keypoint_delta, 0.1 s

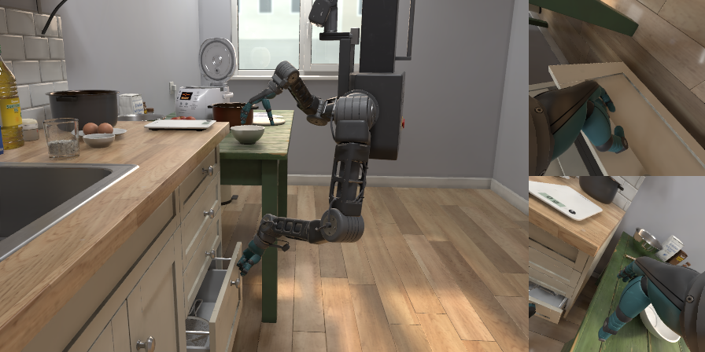R -27 254 1840, -5 100 -5, -99 -4 15, 96, tips 15 -12 123, 21 106 124, 4 106 125, -13 107 122. L -85 773 1547, -56 66 -51, 18 -50 -85, 19, tips 17 -23 106, 17 -71 107, 7 -44 74, -10 -40 66. Base. Camera 967, 0 25 97, 100 0 0

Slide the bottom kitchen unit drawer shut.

R499500500t500500500 L462499504502498496500502504t500500500i500500500m500500500r500500501 B500500500
